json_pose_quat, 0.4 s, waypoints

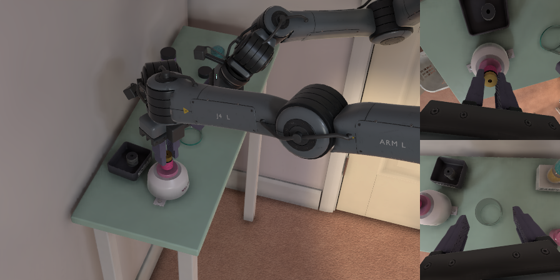R 590 -185 86, 56 8 -83, 14 -99 0, 79. L 629 -23 99, 0 0 -100, -62 -78 0, 23. Base. Camera 374 882 1094, 12 -69 -71, -98 -18 1
{"right": {"position": [0.590, -0.185, 0.086], "rotation": [0.022, -0.953, -0.068, -0.294], "gripper": 0.079}, "left": {"position": [0.629, -0.023, 0.099], "rotation": [0.000, -0.945, 0.328, 0.000], "gripper": 0.023}, "base": [0.000, 0.000, 0.000]}

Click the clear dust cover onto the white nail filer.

{"right": {"position": [0.615, -0.179, 0.045], "rotation": [0.020, -0.952, -0.065, -0.297]}, "left": {"position": [0.629, -0.024, 0.099], "rotation": [0.000, -0.944, 0.329, 0.000], "gripper": 0.049}}
